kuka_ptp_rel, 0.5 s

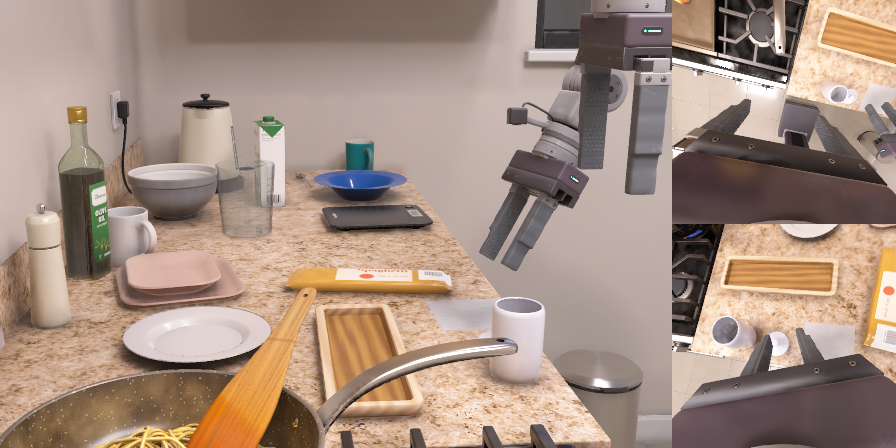R joints -20 41 118 2 -12 -2, 504 -24 122, 50 18 -85, 34 -94 0, 42. L joints 12 32 74 0 74 -12, 484 278 299, 0 0 -100, 0 -100 0, 110. Torso joints 825. Camera 802 1035 447, -6 -97 -25, -100 7 0

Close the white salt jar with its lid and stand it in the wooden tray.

R: PTP_REL {A1 -2.82, A2 10.92, A3 -4.48, A4 -0.90, A5 -7.81, A6 0.51}
L: PTP_REL {A1 -0.04, A2 -0.20, A3 0.27, A4 -0.01, A5 -0.11, A6 0.05}
